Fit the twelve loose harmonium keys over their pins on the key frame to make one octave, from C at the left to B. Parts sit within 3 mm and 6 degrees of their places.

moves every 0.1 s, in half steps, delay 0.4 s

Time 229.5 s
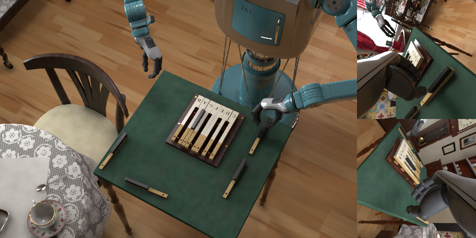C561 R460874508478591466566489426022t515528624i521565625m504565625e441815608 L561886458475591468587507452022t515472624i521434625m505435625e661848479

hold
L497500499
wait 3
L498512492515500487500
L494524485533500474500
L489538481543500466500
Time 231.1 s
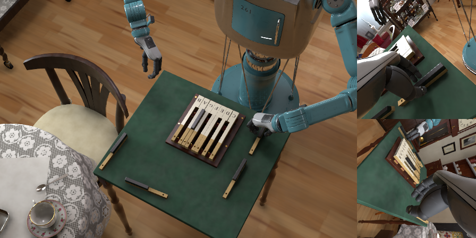C561 R460874507477591466566489426022t515528624i521565625m504565625e441815608 L560897455500600500588500452022t515472624i521434625m505435625e643852472

hold
Lt500492501i500509500m500508500
hold
Li500507500
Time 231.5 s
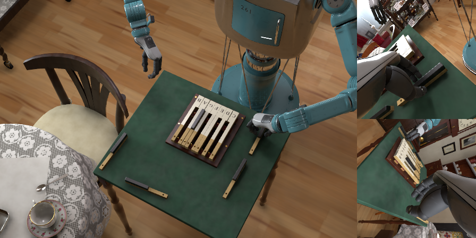C561 R460874508477591466566489426022t515528624i521565625m504565625e441815609 L560898455500600500588500452022t515472624i521434625m505435625e643853472

Lt500496500
Lt500494498i500503500m499504499
Lt500492498i500505500m499505499
Lt499490496i500506499m499506498
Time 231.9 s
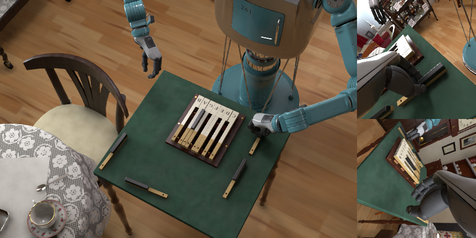C561 R460874508477591466566489426022t515528624i521565625m504565625e441815609 L560897455500600500588500452010t515466625i521441625m505441625e643853472

Lt499488496i500507498m500506498
Lt500486495i500508497m501506497
Lt500485495
hold
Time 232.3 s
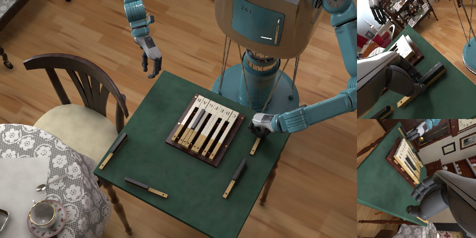C561 R460874508477591466566489426022t515528624i521565625m504565625e441815609 L560897455500600500588500452008t515466625i521442626m503442626e643853472

hold
L500480500
L498458501
L488432500
